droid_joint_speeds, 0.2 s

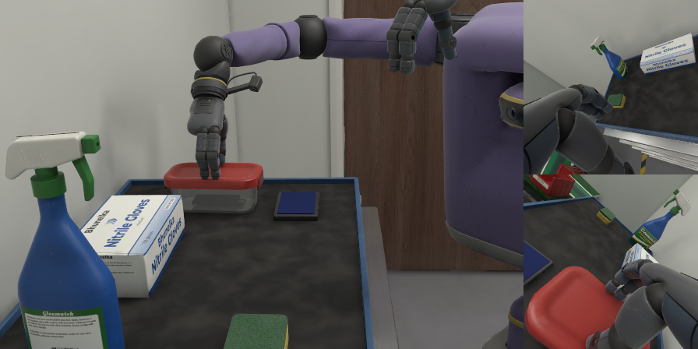R joints 100 63 -93 80 109 -57 -30, 578 -387 1042, 1 1 -100, 75 66 2, 58, tips 17 4 105, 26 78 107, 7 78 107. L joints 123 8 -80 90 81 -99 81, 468 -28 1249, 0 0 -100, -100 0 0, 83, tips 17 11 104, 26 -92 107, 7 -92 107. Torso joints 351. Camera 1153 491 1391, -57 -75 -34, -78 62 -5

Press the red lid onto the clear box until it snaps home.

[0.14, 0.06, 0.05, 0.14, -0.06, -0.15, 0.16, 0.04, 0.000, -0.073, -0.005, 0.000, 0.067, -0.002, 0.000, 0.067, -0.002, 0.00, 0.00, 0.00, 0.01, 0.00, 0.00, 0.01, 0.00, 0.000, 0.000, 0.000, 0.000, 0.000, 0.000, 0.000, 0.000, 0.000, 0.000]
